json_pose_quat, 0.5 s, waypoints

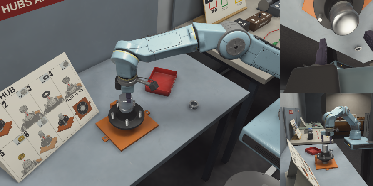R 482 535 1060, -1 -1 -100, 75 -67 0, 70. Base. Camera -83 948 1755, 56 -46 -69, -64 -77 0
{"arm": {"position": [0.482, 0.535, 1.060], "rotation": [0.002, 0.913, 0.409, -0.005], "gripper": 0.070}, "base": [0.000, 0.000, 0.000]}

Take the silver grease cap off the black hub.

{"arm": {"position": [0.499, 0.541, 1.013], "rotation": [0.002, 0.913, 0.408, -0.005], "gripper": 0.066}}
